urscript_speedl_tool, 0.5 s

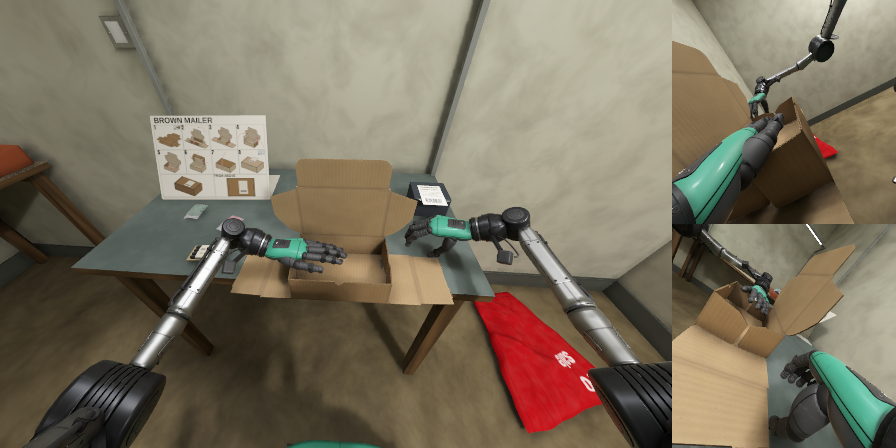R 237 470 431, -37 92 16, -85 -40 34, 55, tips 12 14 124, 21 84 125, 4 85 125, -13 85 122, -28 87 109. L -69 491 351, 45 88 -15, -89 45 -6, 30, tips 55 -104 74, 26 -144 97, 4 -153 101, -18 -145 97, -39 -121 88. Base. Camera 1299, 0 66 75, 100 1 0

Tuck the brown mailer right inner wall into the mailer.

speedl(in_tool([0.002, 0.001, -0.002, 0.00, 0.00, 0.00]), a=5) # right
rq_move(71) # right
set_thumb([0.006, -0.008, -0.002]) # right
set_index([0.000, 0.000, 0.000]) # right
set_middle([0.000, 0.000, 0.000]) # right
set_ring([0.000, 0.000, 0.000]) # right
set_little([0.000, 0.000, 0.000]) # right
speedl(in_tool([0.000, 0.000, 0.000, 0.00, 0.00, 0.00]), a=5) # left
rq_move(177) # left
set_thumb([-0.006, -0.004, 0.000]) # left
set_index([0.000, 0.000, 0.000]) # left
set_middle([0.000, 0.000, 0.000]) # left
set_ring([0.000, 0.000, 0.000]) # left
set_little([0.000, 0.000, 0.000]) # left
set_base([0.000, 0.000, 0.000])
